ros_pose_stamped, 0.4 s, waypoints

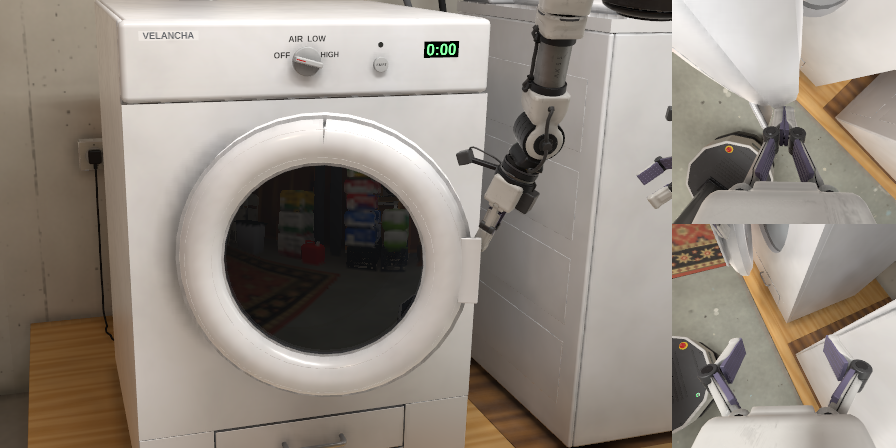R 609 -180 867, 41 64 -65, 90 -41 16, 96. L 613 142 798, 32 25 -91, 67 -74 3, 0. Camera -724 837 1267, 91 -29 -29, -30 -95 2
right_pose: {position: {x: 0.6089, y: -0.1798, z: 0.8670}, orientation: {x: -0.747, y: -0.518, z: -0.384, w: 0.160}}
right_gripper: {position: 0.0960}
left_pose: {position: {x: 0.6129, y: 0.1416, z: 0.7977}, orientation: {x: -0.911, y: -0.357, z: -0.199, w: 0.059}}
left_gripper: {position: 0.0000}

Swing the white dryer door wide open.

right_pose: {position: {x: 0.6090, y: -0.1798, z: 0.8669}, orientation: {x: -0.747, y: -0.518, z: -0.384, w: 0.159}}
left_pose: {position: {x: 0.5447, y: 0.1757, z: 0.7987}, orientation: {x: -0.937, y: -0.295, z: -0.157, w: 0.103}}
